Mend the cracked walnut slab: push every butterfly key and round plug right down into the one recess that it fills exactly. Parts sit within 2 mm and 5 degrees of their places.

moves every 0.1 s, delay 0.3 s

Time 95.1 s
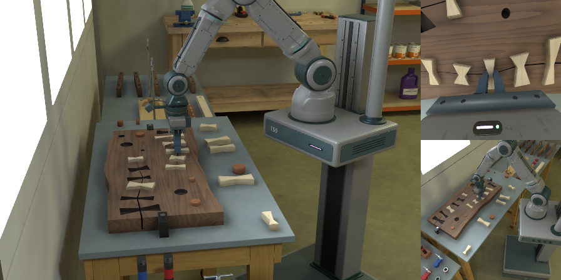C521 R468667660499600500485500599017e519538675

R500498500
R500495499
R500491500500500500503
R501487501
R503486504500500500507
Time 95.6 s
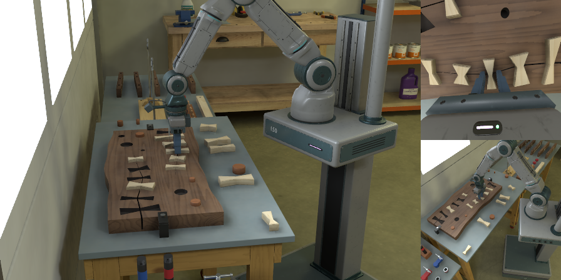C521 R468667660500600500485500599025e520538675

R510491512500498500500
R517496521500496500505
R525499531500495500500
R530499538500494500500
R533500542500493500500
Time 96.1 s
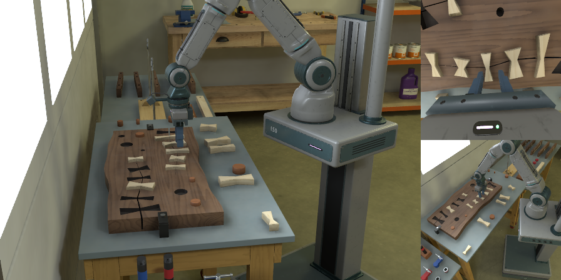C521 R472662665500600500482500598039e524533678

R533500542500493500500
R533501541500493499500
R533502541500494499500
R531505539500494500500
R528507535500494500500
